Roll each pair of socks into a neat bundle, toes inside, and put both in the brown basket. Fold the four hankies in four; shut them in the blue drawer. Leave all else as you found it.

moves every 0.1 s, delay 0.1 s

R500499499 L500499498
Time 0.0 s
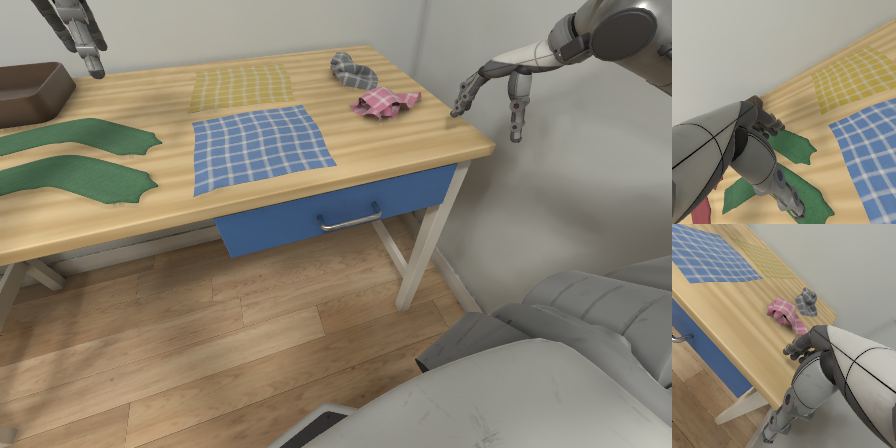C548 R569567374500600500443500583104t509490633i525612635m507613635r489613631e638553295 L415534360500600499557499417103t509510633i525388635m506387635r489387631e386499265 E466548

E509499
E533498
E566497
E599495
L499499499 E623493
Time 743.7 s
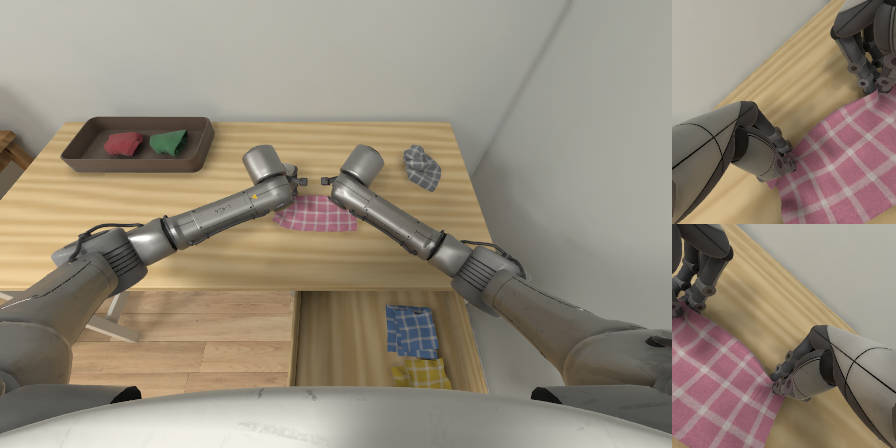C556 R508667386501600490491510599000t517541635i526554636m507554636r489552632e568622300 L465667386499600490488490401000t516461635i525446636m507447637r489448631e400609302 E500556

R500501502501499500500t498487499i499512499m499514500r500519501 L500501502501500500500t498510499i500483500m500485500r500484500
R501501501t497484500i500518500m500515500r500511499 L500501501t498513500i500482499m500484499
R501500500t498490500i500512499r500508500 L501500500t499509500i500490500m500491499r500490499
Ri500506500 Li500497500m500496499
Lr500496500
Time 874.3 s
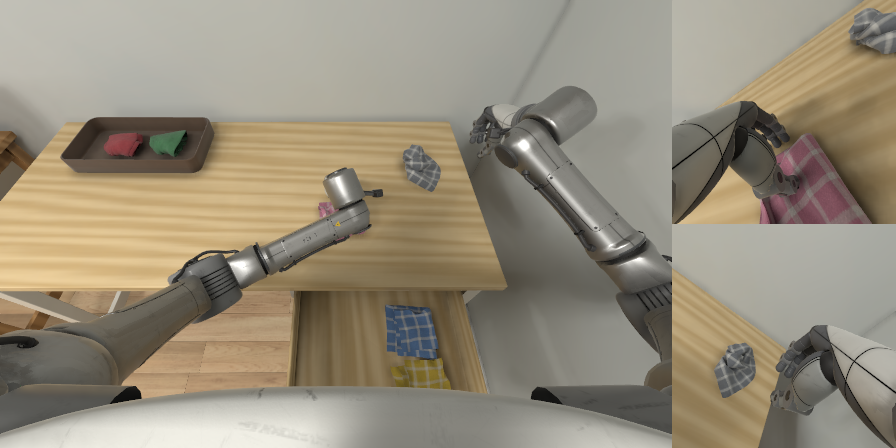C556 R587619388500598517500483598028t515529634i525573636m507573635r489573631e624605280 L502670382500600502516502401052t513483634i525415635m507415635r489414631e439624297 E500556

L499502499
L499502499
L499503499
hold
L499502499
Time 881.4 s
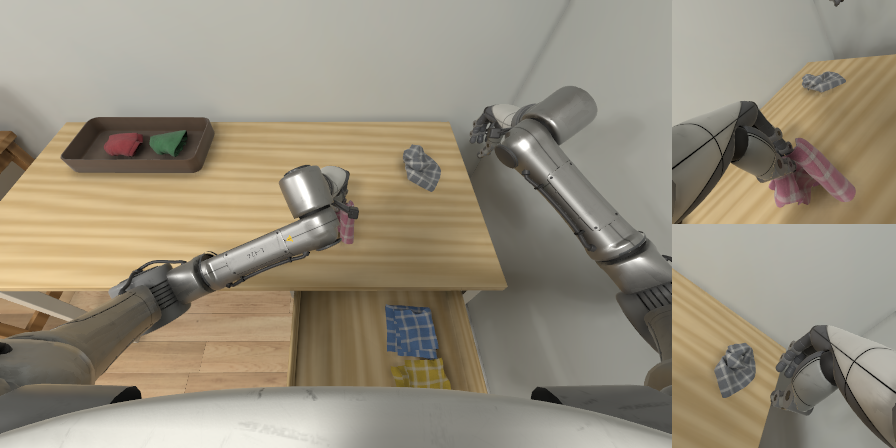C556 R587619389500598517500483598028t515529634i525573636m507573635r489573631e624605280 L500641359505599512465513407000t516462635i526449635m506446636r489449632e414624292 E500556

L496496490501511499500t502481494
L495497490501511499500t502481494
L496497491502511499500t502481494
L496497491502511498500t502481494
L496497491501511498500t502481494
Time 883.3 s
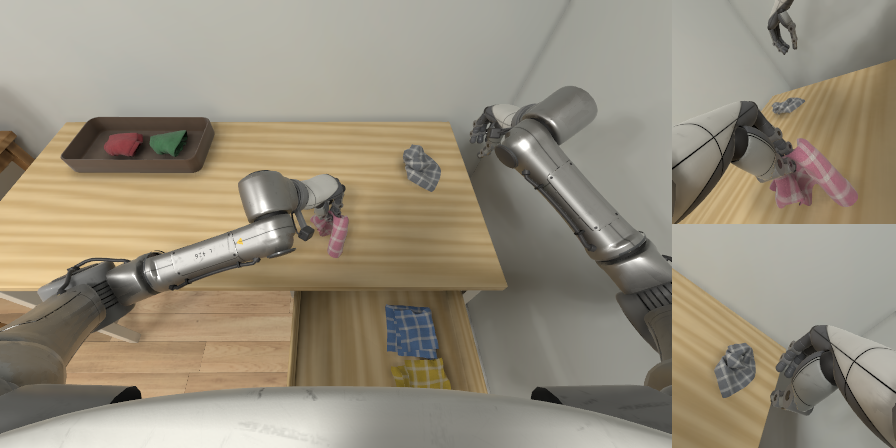C556 R587619389500598517500483598028t515529634i525573636m507573635r489573631e624605280 L498639351515598514431520430000t516462635i526449635m506446636r489449632e395617290 E500556

L498499494501504499500t502481494
L497498489501507498500t502481494
L496498485502509498500t502481494
L497498483502510497500t502481494
L497498483501510497500t502481494
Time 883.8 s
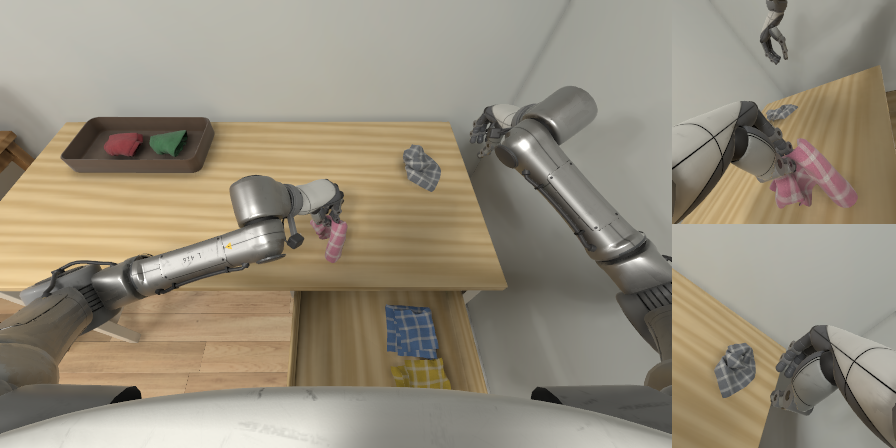C556 R587619389500598517500483598028t515529634i525573636m507573635r489573631e624605280 L497638345520597515423525441000t516462635i526449635m506446636r489449632e389614287 E500556

L496498482501510497500t502481494
L496499482502511497500t502481494
L496499482502511497500t502481494
L497499482501510497500t502481494
L497500481501510497500t502481494
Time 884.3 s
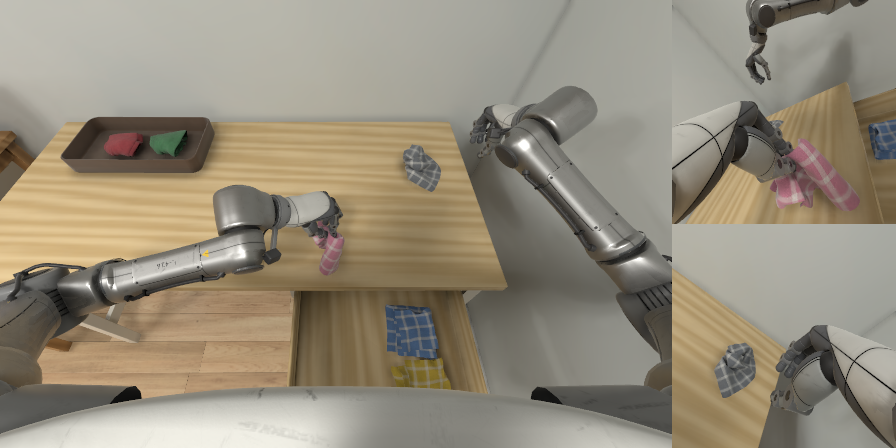C556 R587619389500598517500483598028t515529634i525573636m507573635r489573631e624605280 L496638336528595513415531457000t516462635i526449635m506446636r489449632e380609284 E500556

L497499481501511497500t502481494
L497499481501511498500t502481494
L497500480501510498500t502481494
L497502479501509498500t502481494
L497504479500509498500t502481494
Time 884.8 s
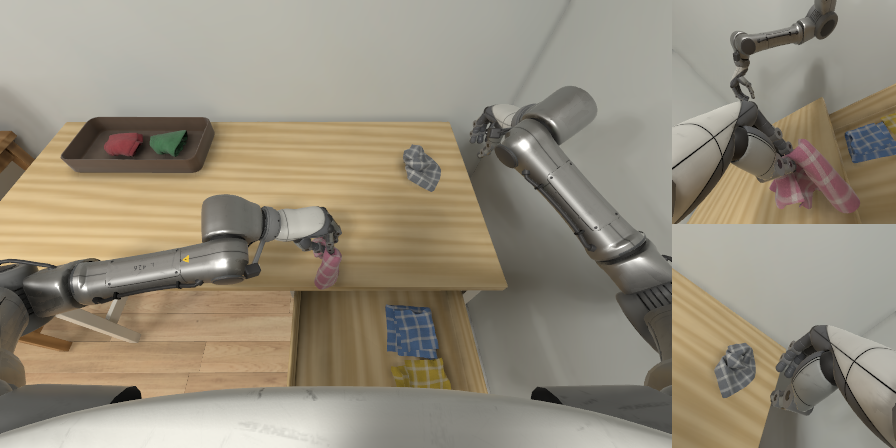C556 R587619389500598517500483598028t515529634i525573636m507573635r489573631e624605280 L494638325534594510410535475000t516462635i526449635m506446636r489449632e373602282 E500556

L497505479500508498500t502481494
L497505479500507499500t502481494
L498507479500508499500t502481494
L498508480500508499500t502481494
L497510481500508499500t502481494
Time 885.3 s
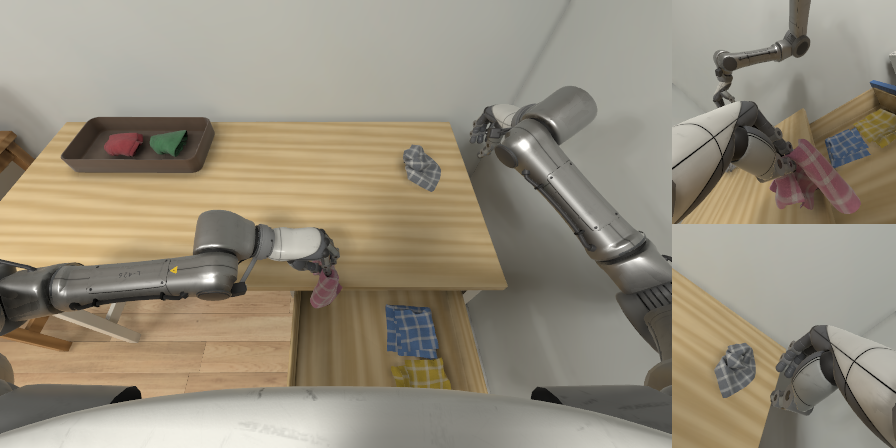C556 R587619389500598517500483598028t515529634i525573636m507573635r489573631e624605280 L493642314537593505408538488000t516462635i526449635m506446636r489449632e369598281 E500556

L497511481500509498500t502481494
L498512482499507500500t502481494
L498513484499504503500t502481494
L498515485500502504500t502481494
L498516486500501504500t502481494
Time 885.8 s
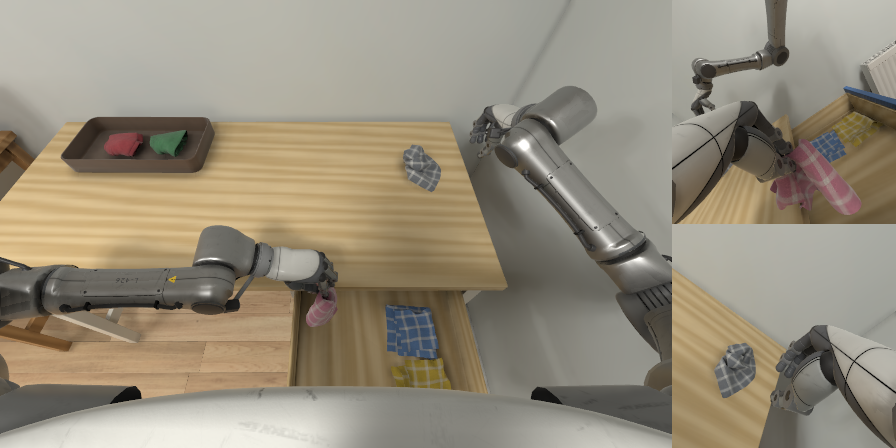C556 R587619389500598517500483598028t515529634i525573636m507573635r489573631e624605280 L492649305536593501407536498000t516462635i526449635m506446636r489449632e368597281 E500556

L498517488500501504500t502481494
L498519490500501505500t502481494
L498520491500501505500t502481494
L499519492500501504500t502481494
L499519495500501505500t502481494
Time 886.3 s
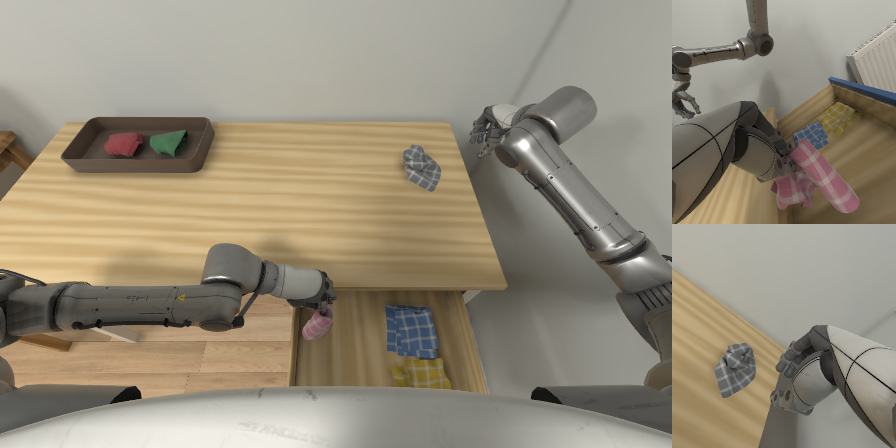C556 R587619389500598517500483598028t515529634i525573636m507573635r489573631e624605280 L491660300528596500404528500000t516462635i526449635m506446636r489449632e370602278 E500556

L499520497500500507500t502481494
L500520498500500508500t502481494
L500520498500500508500t502481494
L501520498500500508500t502481494
L501521498500500508500t502481494
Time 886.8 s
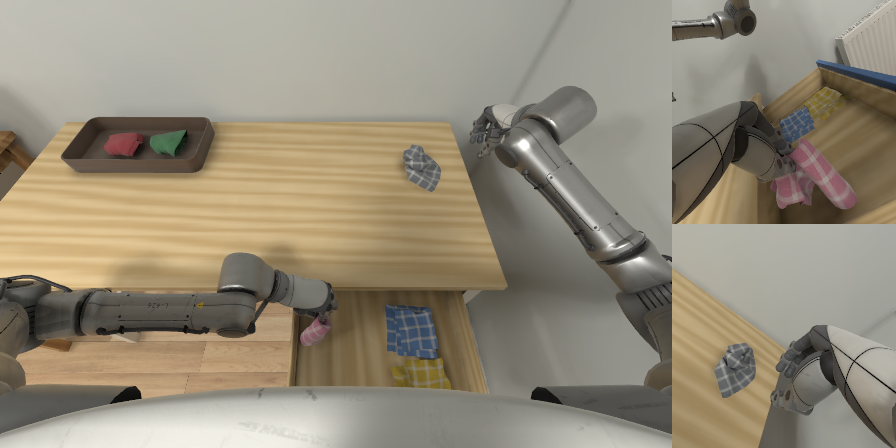C556 R587619389500598517500483598028t515529634i525573636m507573635r489573631e624605280 L490672299514599500401514500000t516462635i526449635m506446636r489449632e376608279 E500556

L501518498500500507500t502481494
L500513499501500506500t502481494
L500507499501500504500t502481494
Lt502481494
Lt502481494
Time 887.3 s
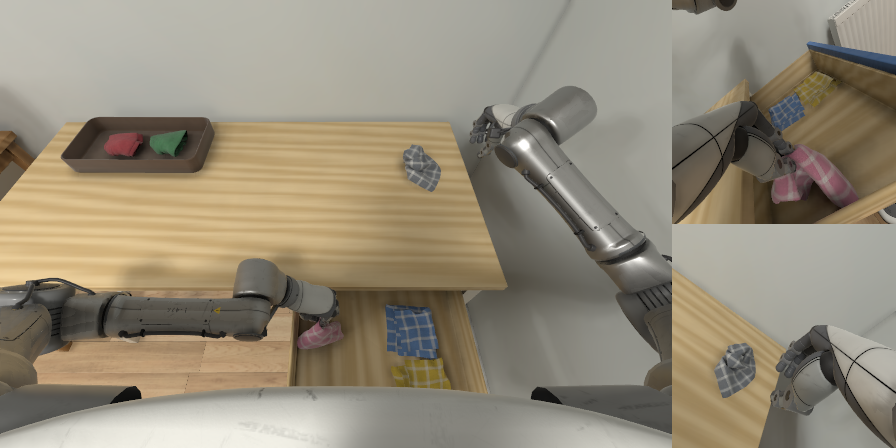C556 R587619389500598517500483598028t515529634i525573636m507573635r489573631e624605280 L490678299505600500400505500000t516462635i526449635m506446636r489449632e380612280 E500556

Lt502481494
Lt502481494
Lt502481494
Lt502481494
Lt502481494
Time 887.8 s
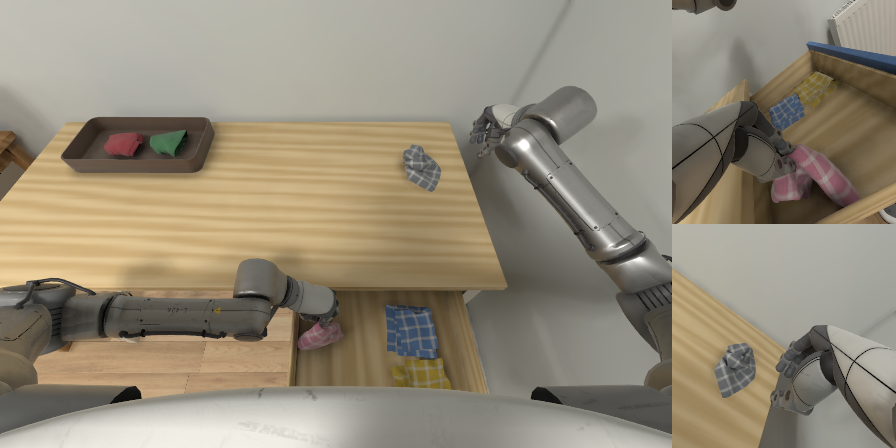C556 R587619389500598517500483598028t515529634i525573636m507573635r489573631e624605280 L491678299505600500400505500000t516462635i526449635m506446636r489449632e380612280 E500556

Lt502481494
Lt502481494
L499500500t502481494
Lt502481494
Lt502481494
